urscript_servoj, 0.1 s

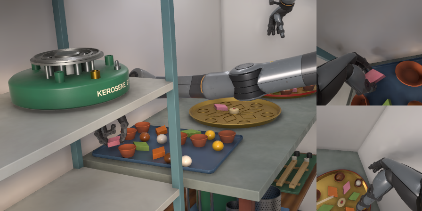R joints 68 79 -42 64 -117 82 -142, 658 -489 248, -1 1 -100, 77 -64 -2, 96, tips 17 -13 122, 29 106 123, 6 107 125, -18 107 121. L joints 65 48 -62 42 52 -58 57, 772 475 39, 0 0 -100, -76 -65 0, 35, tips 16 -20 123, 26 -71 125, 6 -72 124, -13 -40 62. Torso joints 606. Base. Camera -271 1459 568, 62 -73 -29, -77 -63 -7
servoj([1.1880, 1.3783, -0.7407, 1.1156, -2.0405, 1.4343, -2.4866]) # right
rq_move(0) # right
set_thumb([0.017, -0.013, 0.122]) # right
set_index([0.029, 0.106, 0.123]) # right
set_middle([0.006, 0.107, 0.125]) # right
set_ring([-0.018, 0.107, 0.121]) # right
servoj([1.1404, 0.8348, -1.0872, 0.7251, 0.9078, -1.0036, 0.9875]) # left
rq_move(163) # left
set_thumb([0.016, -0.020, 0.123]) # left
set_index([0.026, -0.071, 0.125]) # left
set_middle([0.006, -0.072, 0.124]) # left
set_ring([-0.013, -0.040, 0.062]) # left
set_torso([0.606])
set_base([0.000, 0.000, 0.0000])

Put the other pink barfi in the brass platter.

servoj([1.0976, 0.9706, -1.0568, 1.0041, 0.9159, -1.0556, 0.9866]) # left
rq_move(202) # left
set_thumb([0.017, -0.026, 0.123]) # left
set_index([0.026, -0.069, 0.124]) # left
set_middle([0.006, -0.070, 0.124]) # left
set_ring([-0.013, -0.041, 0.061]) # left
set_base([0.000, 0.000, 0.0004])
